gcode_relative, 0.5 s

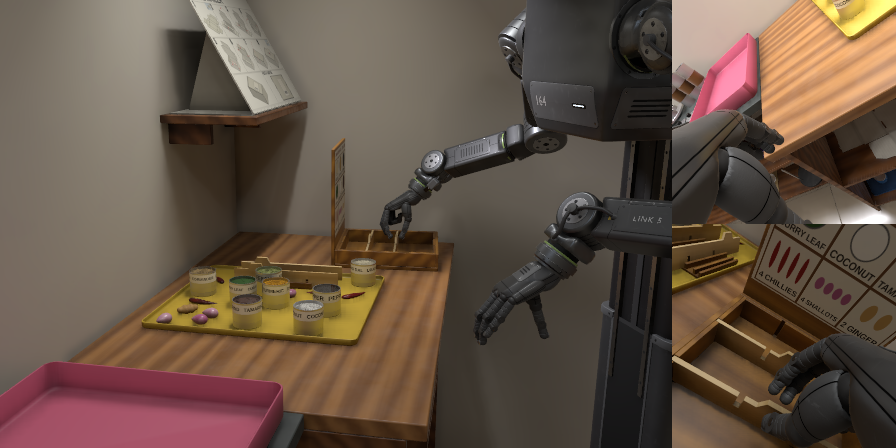R 199 -599 61, 10 20 -98, 91 -41 1, 15, tips 12 25 105, 20 53 105, 6 53 105, -8 34 51, -18 31 49. L 267 149 102, 0 0 -100, -98 18 0, 81, tips 13 10 103, 18 -89 104, 3 -90 105, -11 -90 102, -24 -88 86. Base. Camera 770 1065 521, -23 -94 -24, -97 24 0

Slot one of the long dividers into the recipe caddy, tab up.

T1 G91 G1 X26.4 Y82.7 Z14.8 A-4.9 B2.1 C17.0 S19.8
T1 M100 (ring) -0.5 -0.1 2.6
T1 M100 (little) -0.3 0.6 0.9
